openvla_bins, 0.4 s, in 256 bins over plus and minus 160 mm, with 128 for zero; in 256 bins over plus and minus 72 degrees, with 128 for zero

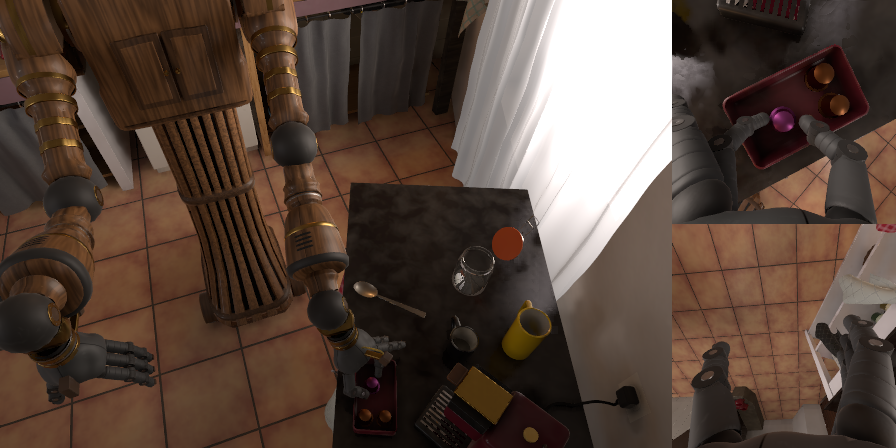R -395 269 757, 2 61 79, 95 -27 18, 126, tips 0 -75 145, 23 74 147, 0 74 147, -23 74 147. L 74 337 952, 38 76 53, -57 64 -51, 35, tips 0 27 145, 23 -103 129, 0 -25 147, -23 -101 131. Camera 1870, -2 -61 -79

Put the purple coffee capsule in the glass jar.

128 128 128 128 128 128 255 128 128 128 128 128 128 128 128 128 128 128 128 128 128 128 128 128 128 41 128 120 128 128 128 128 128 135 128 128 128 128
